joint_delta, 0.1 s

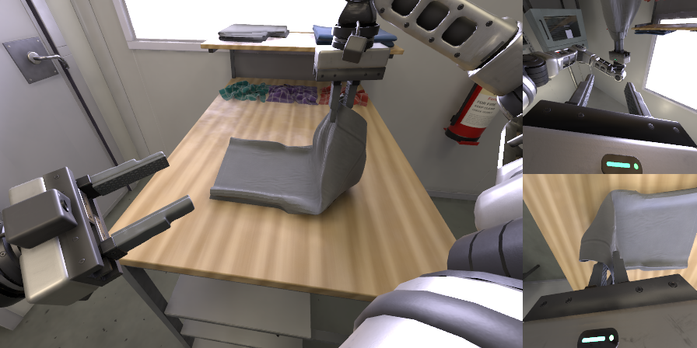R joints 110 78 -85 103 99 -115 -115, 364 -409 999, -3 -4 -100, 61 79 -5, 12. L joints 52 43 -62 132 -69 15 124, 314 -64 1029, 2 -99 10, 96 5 29, 56. Torso joints 310. Base. Head -34 40. Camera 110 -48 1192, 63 -43 -64, -56 -83 0

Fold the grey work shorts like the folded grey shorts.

R541443457474516501531495 L503501499500500499503500 T499 B500500500
